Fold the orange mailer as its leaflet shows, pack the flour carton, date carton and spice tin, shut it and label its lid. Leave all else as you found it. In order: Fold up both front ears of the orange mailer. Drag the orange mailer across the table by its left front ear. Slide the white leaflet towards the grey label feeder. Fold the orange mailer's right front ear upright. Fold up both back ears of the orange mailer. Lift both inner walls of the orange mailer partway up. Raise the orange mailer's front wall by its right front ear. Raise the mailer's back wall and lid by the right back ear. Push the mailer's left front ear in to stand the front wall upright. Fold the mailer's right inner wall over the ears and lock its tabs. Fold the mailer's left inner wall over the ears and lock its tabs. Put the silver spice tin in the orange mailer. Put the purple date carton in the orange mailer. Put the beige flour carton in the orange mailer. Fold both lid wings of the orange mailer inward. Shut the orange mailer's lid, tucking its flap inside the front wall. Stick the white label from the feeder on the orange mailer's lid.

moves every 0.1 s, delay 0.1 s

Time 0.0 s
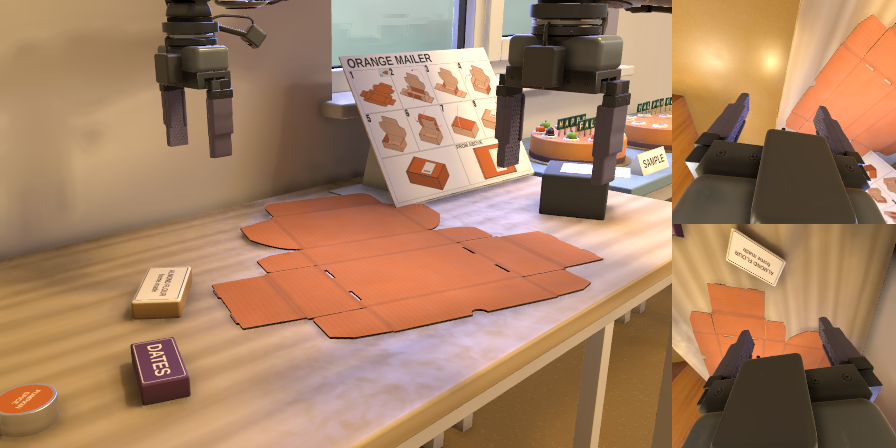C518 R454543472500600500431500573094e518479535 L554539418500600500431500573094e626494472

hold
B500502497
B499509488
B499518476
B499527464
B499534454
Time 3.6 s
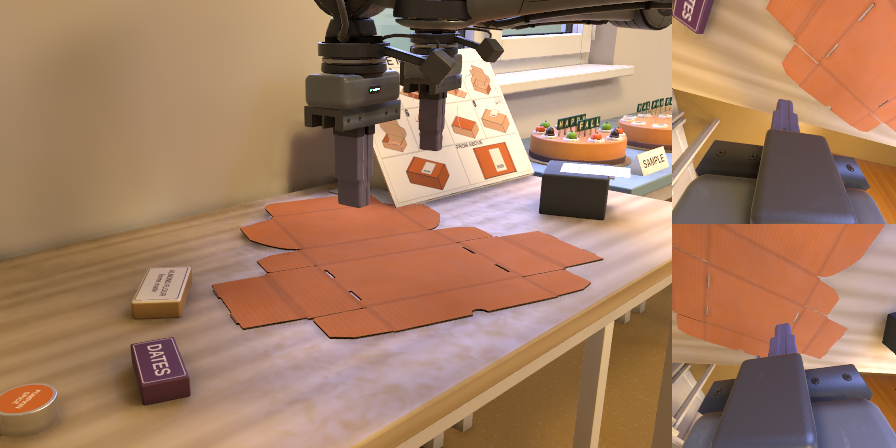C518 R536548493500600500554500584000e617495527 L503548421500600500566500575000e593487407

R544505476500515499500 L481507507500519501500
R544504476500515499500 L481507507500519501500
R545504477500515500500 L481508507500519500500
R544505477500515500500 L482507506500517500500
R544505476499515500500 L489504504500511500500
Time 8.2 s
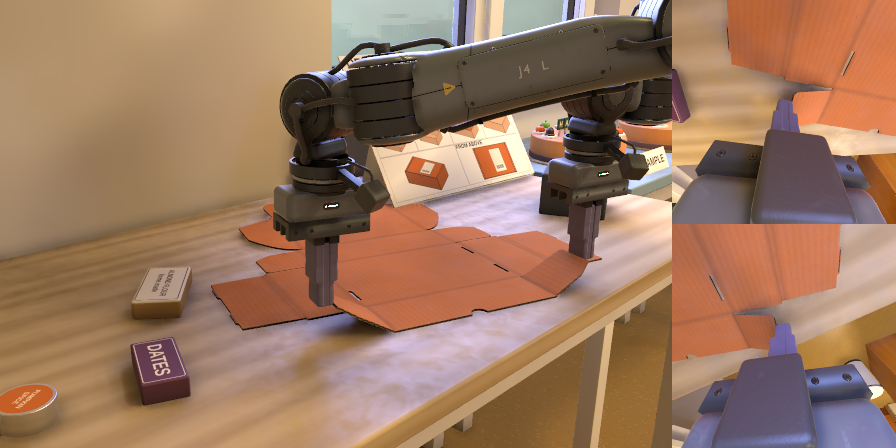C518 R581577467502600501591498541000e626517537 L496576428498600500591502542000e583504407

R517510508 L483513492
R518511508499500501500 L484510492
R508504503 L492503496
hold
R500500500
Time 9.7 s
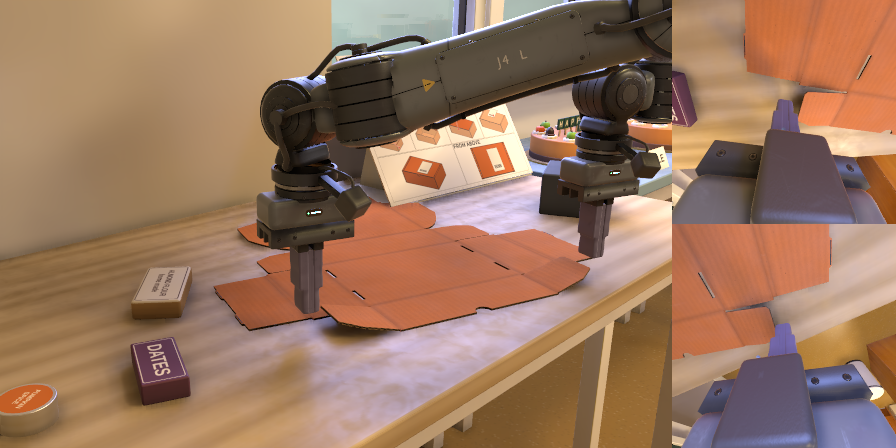C518 R586579469500600500591500541000e632517541 L491579426500600500591500542000e575498407

hold
hold
hold
hold
hold
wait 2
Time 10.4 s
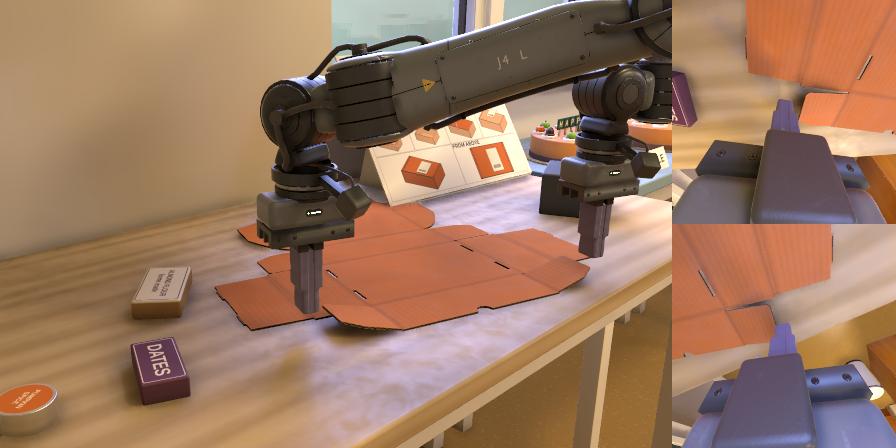C518 R586579469500600500591500541000e632517541 L491579426500600500591500542000e575498407

hold
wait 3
R499516505500498500500 L506515501500498500500
R497529509500496500500 L511527501500496500500
R498521506 L513521502
R494505500 L509505503
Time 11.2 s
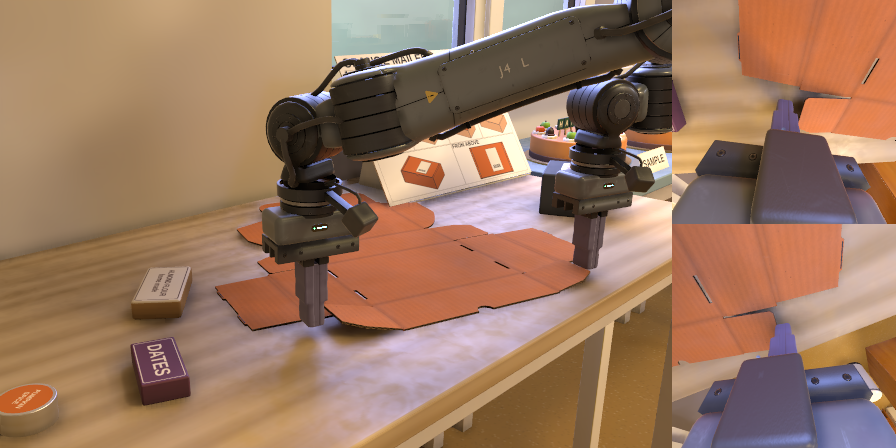C518 R585587471501600500590499544000e639516536 L495586426500600500589500545000e576499407

R489492497 L507491505
R489482495 L508481504
R486478493 L513480506
R483480492 L516482508
R479484491 L520487509
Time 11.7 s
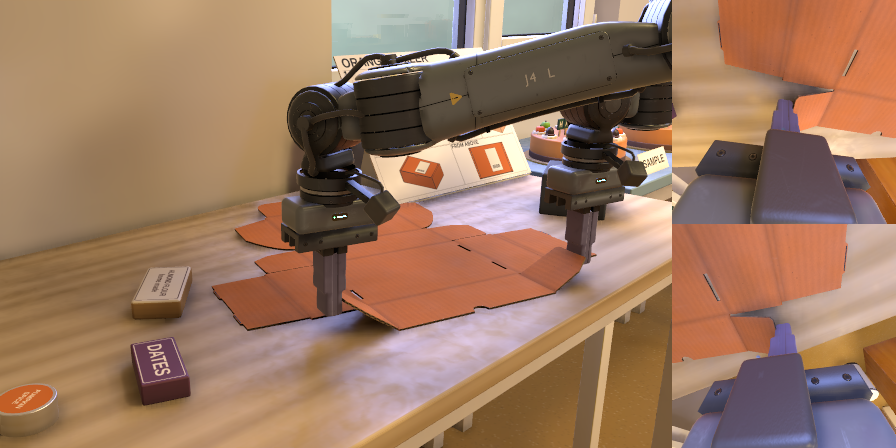C518 R581581470501600500589499545000e633517537 L498580428499600500589501545000e583504407

R477489490 L522492509
R477494489 L523496510
R476497488 L523498511
R475501488499500501500 L523501511501500499500
R475505488499500502500 L524504511501500498500
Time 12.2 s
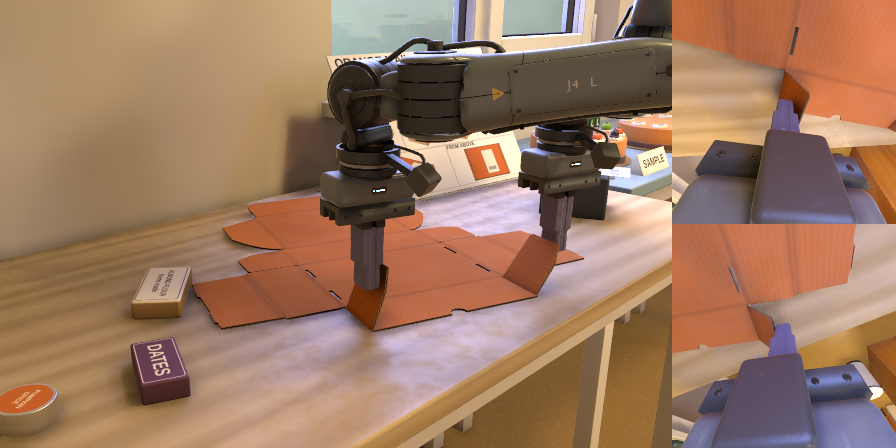C518 R569575464500600500590500544000e623518529 L511575434500600500589500545000e597511410

R478510489499500503500 L522510511501500497500
R480515490498500504500 L519516510502500496500
R483521492498499504500 L516522508502500496500
R487524493499500503500 L514524506
R493515496 L507515503501500499500
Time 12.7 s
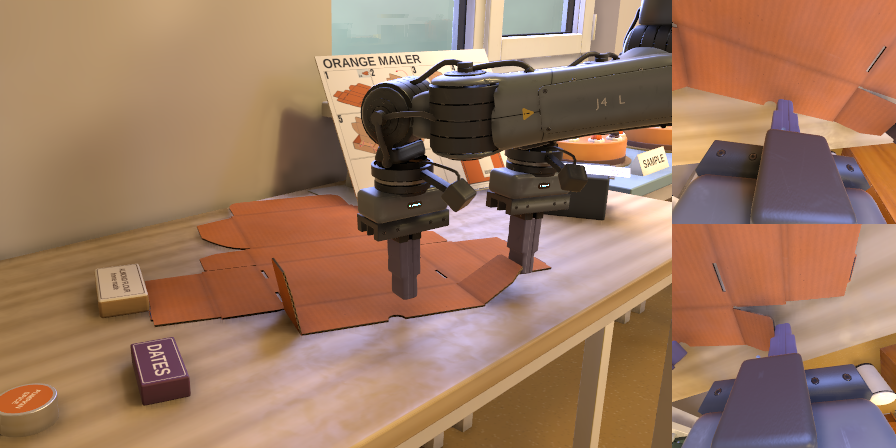C518 R558584458495600497589506545000e624517517 L522584440506600503589493545000e602513411

R497501499 L501502501
R500482502500499500500 L496483501500500501500
R502467507501500498500 L493466502499500503500
R502462519502500497500 L484462509498500503500
R501467530502500496500 L476467517498500503500
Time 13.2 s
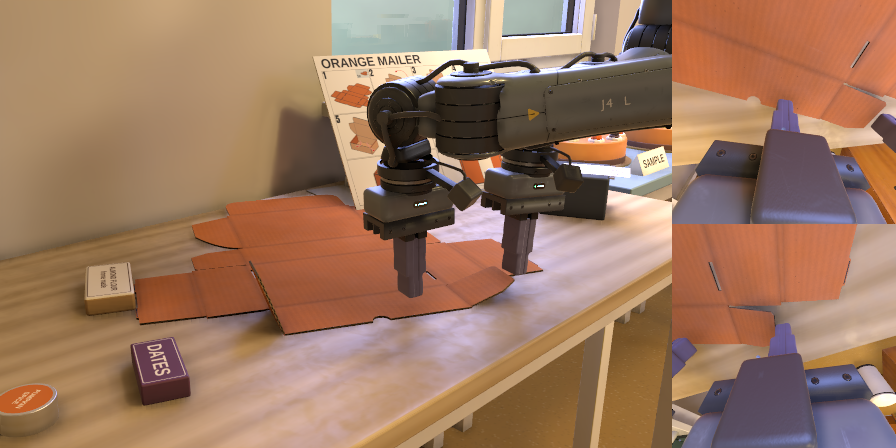C518 R557579459495600498589505544000e621518521 L521578441504600503589495545000e603513412

R495480541 L471478527499500503500
R490491547501501497530 L473490529499500502532
R488498549501503498500 L483496518
R485499548500505499500 L493496502
R484500547500506500500 L501497492
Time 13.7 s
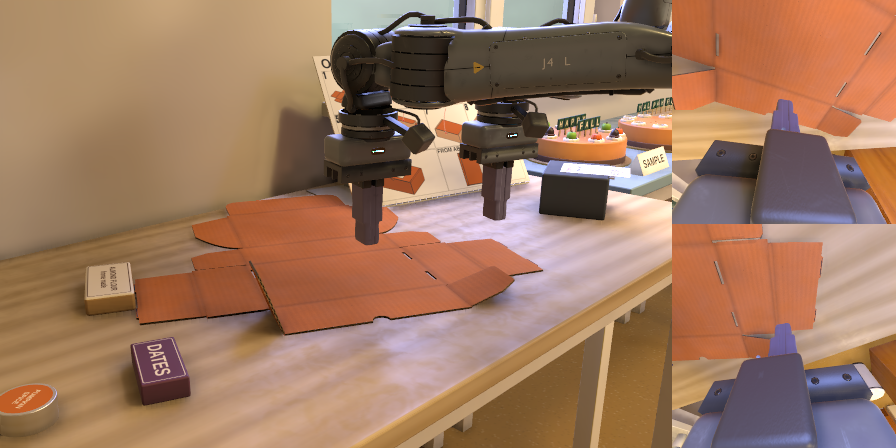C518 R552569483500600500591500542005e622517535 L508568452500600501589500545000e591508417

R483500548501506500500 L503497488
R482499548501506500500 L503496487
R482499548500506500500 L502496487
R483500547500506500500 L503497487
R483500547501506500500 L503496488
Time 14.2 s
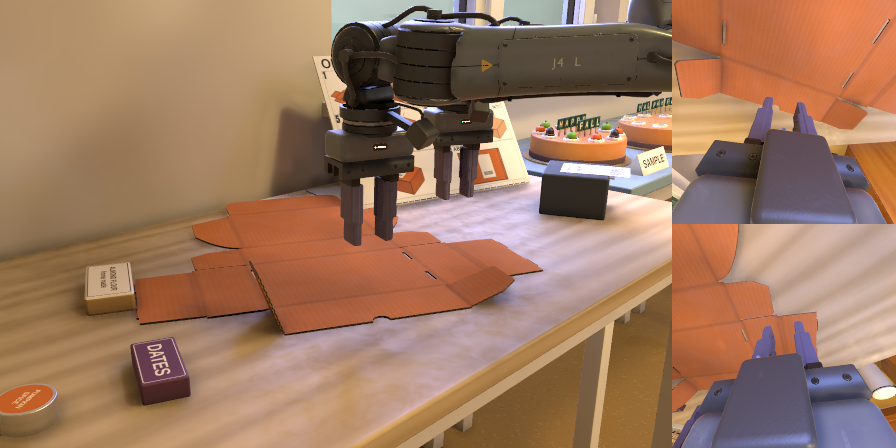C518 R543568510500600499595500531030e625517536 L510566445500600501589500545032e594509415

R482499547501506500500 L503496488
R482499547501506500500 L503496488
R483499546500506500500 L503497488
R485499541500505500500 L502497489
R490500526501503501500 L501498493
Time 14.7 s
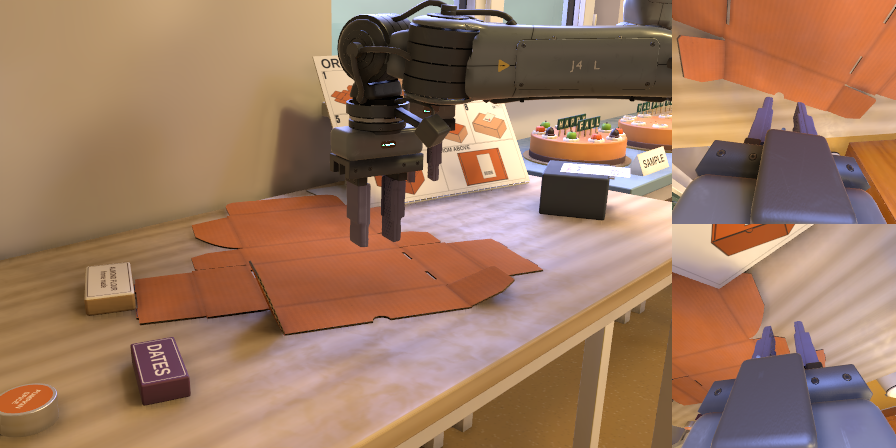C518 R534568533501600499598500521030e620517535 L511564440500600501589500545032e597511414

R496500511501502501500
hold
hold
hold
R500500500
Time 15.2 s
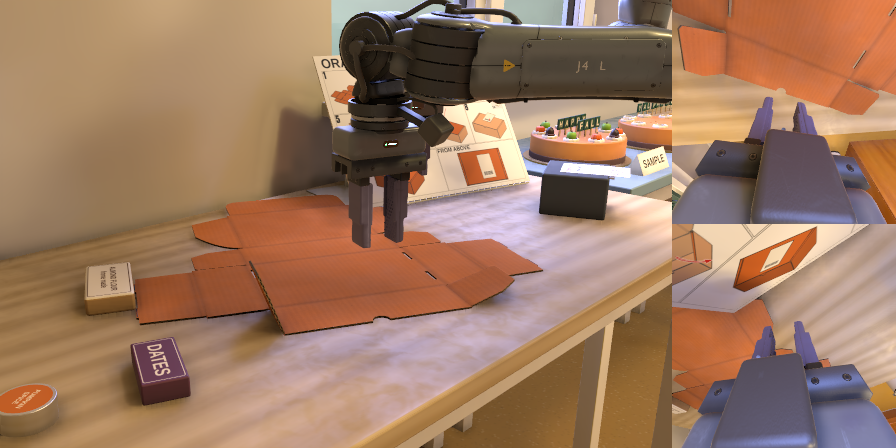C518 R531568540500600500598500518030e618517535 L511563438500600501589500545032e597511414

hold
R499500499500499500500 L501499498 B500500499
R497500497 L501499496500499500500 B500500496
R496500494500499500500 L501500494500498500500 B500500493
R495500493500498500500 L502500492500498500500 B500500490
R494500491500497500500 L503500489500498500500 B500500488
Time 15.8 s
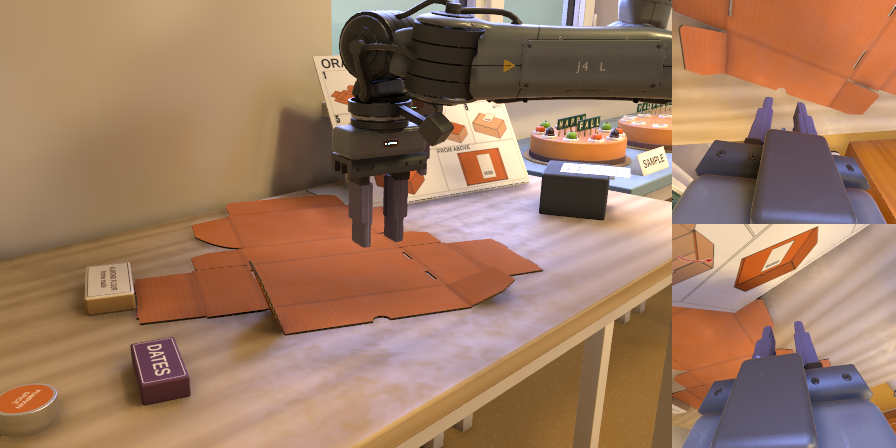C518 R531568540500600500598500518030e618517535 L512563438500600501589500545032e597511414

R492500489500497500500 L503500487500497500500 B500500485
R491500487500497500500 L503500485500496500500 B500500483
R491500486500496500500 L503500484500496500500 B500500482
R490500485500496500500 L504501482499496500500 B500500480
R489500484500496500500 L504500481499496500500 B500500479
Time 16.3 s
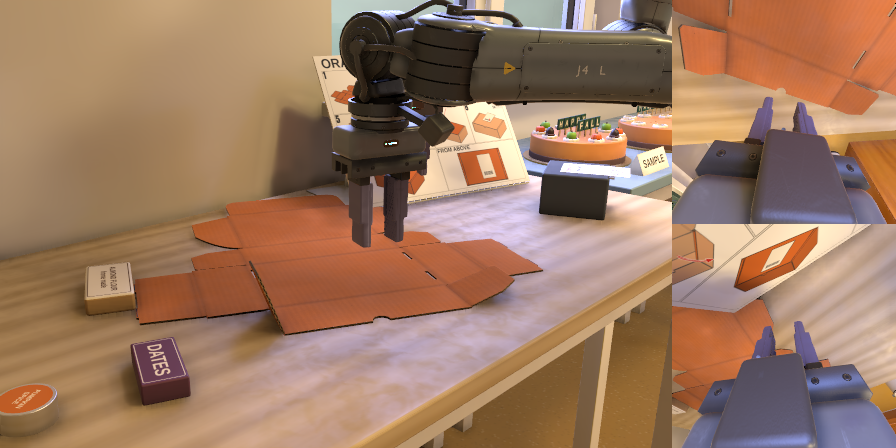C518 R531568540500600500598500518030e618517535 L512563438500600501589500545032e598513415

R489500484500496500500 L504500481500496500500 B500500478
R489500484500495500500 L505500481500496500500 B500500477
R489500484500495500500 L505500481500495500500 B500500477
R489500484500496500500 L505500481500495500500 B500500478
R489499484500496500500 L504500481500496500500 B500501479
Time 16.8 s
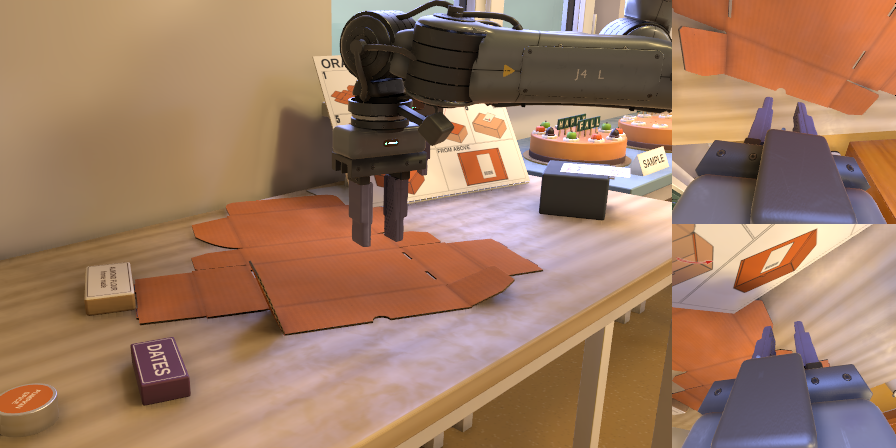C518 R531568540500600500598500518030e618516534 L512563438500600500589500545032e598515416

R489500484499496500500 L504500482500496500500 B500501479
R490500485499496500500 L504500483500496500500 B500500480
R491500488500497500500 L504500485500497500500 B500500482
R493500490501497500500 L503500488500497500500 B500500485
R493500490500497500500 L502500489500497500500 B500500487
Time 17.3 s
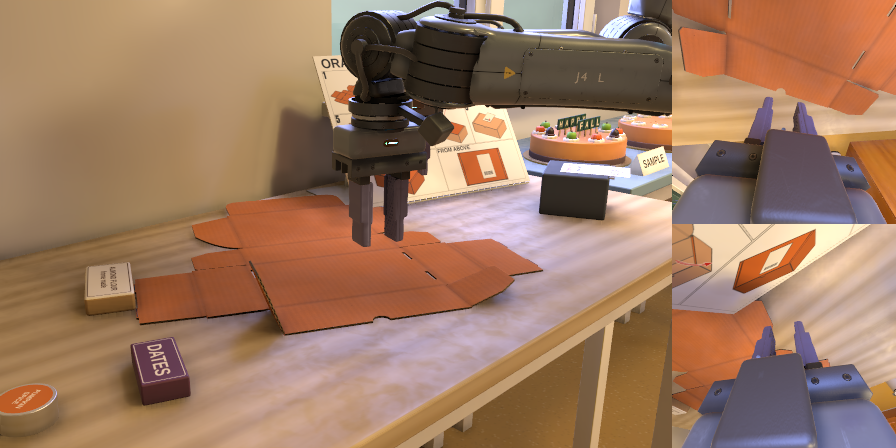C518 R531568540500600500598500517030e618515533 L512563438500600501590500545032e598516417

R494500492500498500500 L502500490500498500500 B500500489
R496500495500499500500 L502500493500499500500 B500500492
R498500496500499500500 L501500496500499500500 B500500495
L500500498
hold
